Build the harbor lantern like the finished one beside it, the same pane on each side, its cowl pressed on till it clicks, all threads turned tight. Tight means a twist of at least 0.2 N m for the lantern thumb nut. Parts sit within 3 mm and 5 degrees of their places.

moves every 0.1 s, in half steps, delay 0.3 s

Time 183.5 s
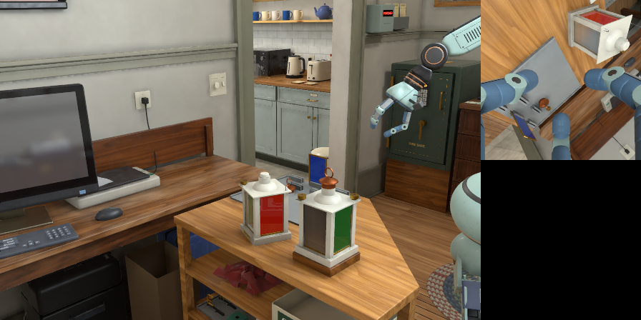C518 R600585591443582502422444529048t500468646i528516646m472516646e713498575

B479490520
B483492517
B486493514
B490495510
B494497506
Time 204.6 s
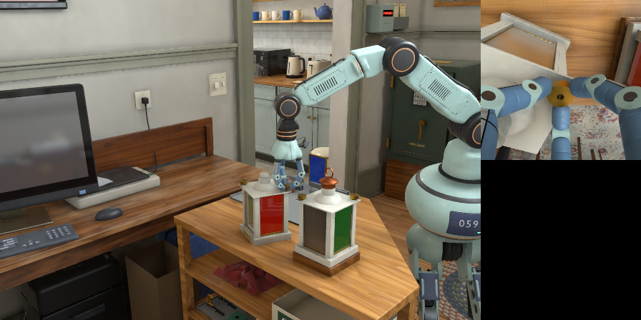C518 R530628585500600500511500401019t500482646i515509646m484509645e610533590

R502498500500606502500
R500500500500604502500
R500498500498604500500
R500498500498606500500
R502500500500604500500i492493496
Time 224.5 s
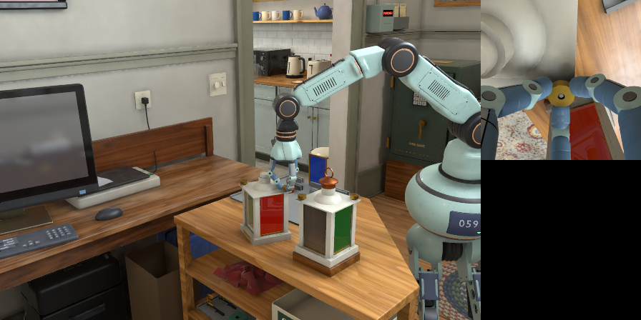C518 R530629585500600500597500476018t500483646i515508646m485508646e610533590

R502500500500612500500
R502498500500608500500
R500498500500610500500
R500500500500612500500
R502498500500610500500
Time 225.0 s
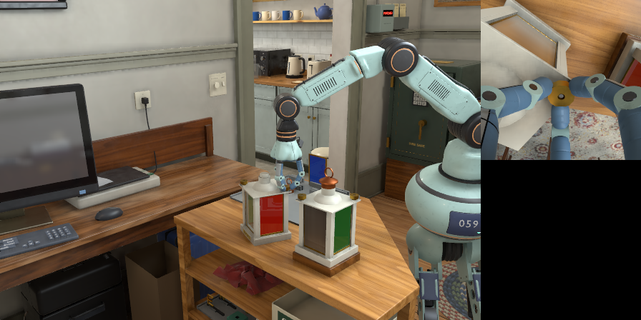C518 R530629586500600499534500406018t500483646i515508646m485508646e610533590

R502498500500610500500
R500498500500608500500
R500498500500610500500
R500498500500612500500
R500498500500610500500
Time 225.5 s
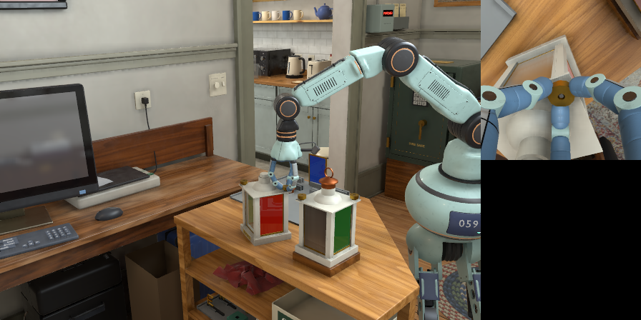C518 R530629586500600500437500422018t500483646i515508646m485508646e610533590

R500498500500610502500
R500498500500610502500
R500498500500610500500
R500498500500610500500t500509496i488495494m510494495
R500498500500610502500i487496494m509493495
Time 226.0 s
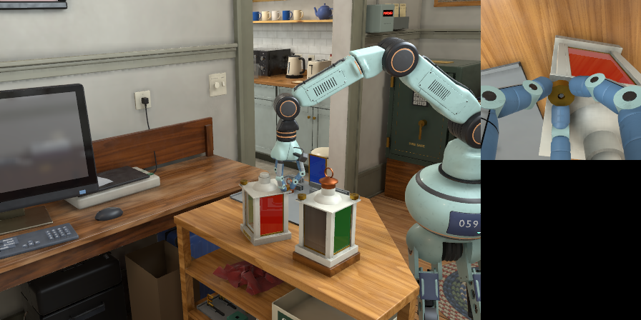C518 R530629586500600500403500524018t500483646i516508646m486508646e610533590

R500498500500608502500i485498493m508490494
R500498500500596500500i485501494m507488494
R500498502500580500500i484502494m507486494
R500498502500572502500t500511495i482502493m508484493
R502498502500572502500t500512494i480502492m510482491
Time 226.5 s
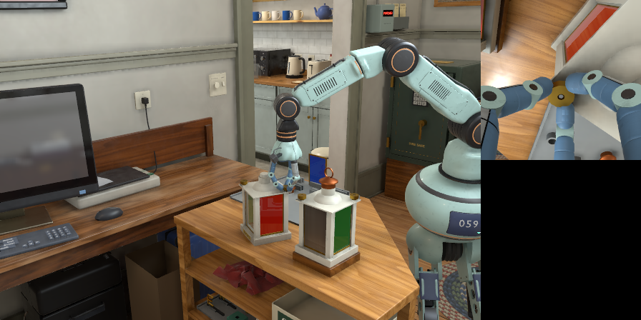C518 R530629585500600500465500594018t500483646i517504645m488513646e610534590

R502498502500572500500t500513493i479502491m510481490
R502498502500568500500i478503491m509480491
R502498502500544500500i478504491m508478491
hold
Rt501515493i484498492m506478491
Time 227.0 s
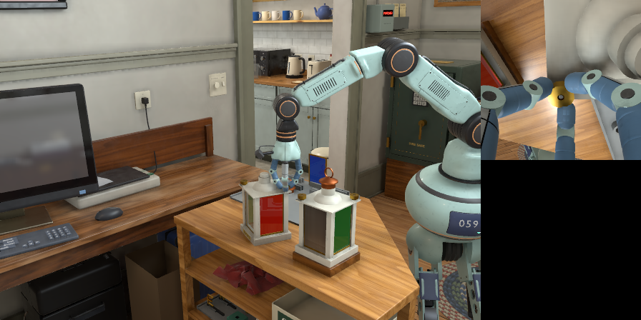C518 R530629586500600500530500595018t500482646i514507646m489513645e610533590

hold
R504498497500506500500
R504500497500530500500
R503500495500552500500
R503498495500540500500t501515493i486498494m507477491
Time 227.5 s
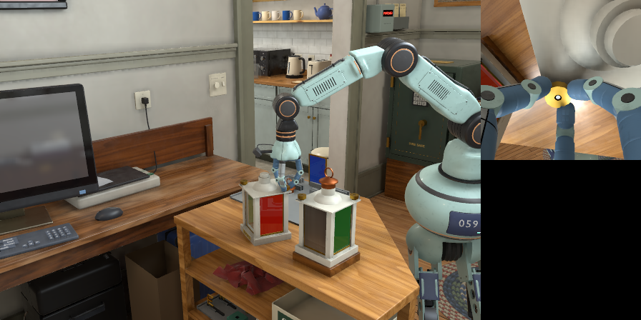C518 R529629586500600500538500592018t500482646i512508645m488513646e610533590

Rt501515493i491494496
Ri491491495m510483491
hold
Rt500512494i493493495m509489493
Rt500504498i497498498m503496498
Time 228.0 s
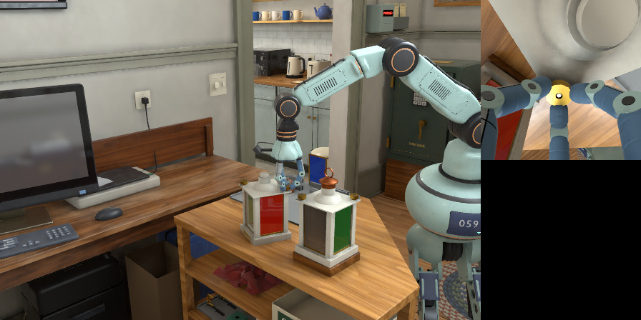C518 R530629586500600500560500580018t500481646i510512645m484507646e610533590

Rt500499500i501501500m499501500
Rt500497500i502502500m497501500
Rt500495500i504502500m496501500
Rt500495500i508501501m495503500
Rt500497500i509500501
Ri506499501
R500502500500494500500m500502501
R500502500500464500500
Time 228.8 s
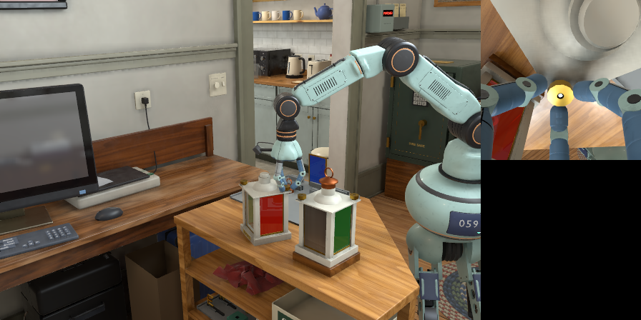C518 R530629586500600500560500580030t500476647i516514646m480510646e610533590

R500500500500432500500t500505500i497497500m504499500
R502500500500416500500m505497500
R502500500500420498500t500505500i497497500m505497500
R500500500500450498500t500505500i496498500m504497500
R498500500500482500500t500505500i496498500m505497500
